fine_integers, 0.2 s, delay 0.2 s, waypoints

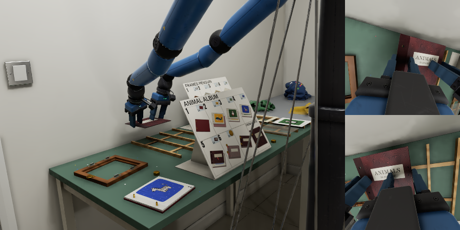R 716 -125 126, 26 16 -95, -1 -99 -16, 52. L 717 7 127, 39 -23 -89, -1 -97 25, 34. Base. Camera -302 820 433, 68 -71 -21, -73 -68 -5
71565,-12483,12560,-29535,443,-3940,5154,71696,691,12700,28365,649,5721,3435,0,0,0

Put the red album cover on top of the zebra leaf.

71503,-11984,12637,-29432,440,-3926,4999,71597,338,12720,28270,657,5664,3283,-528,738,83
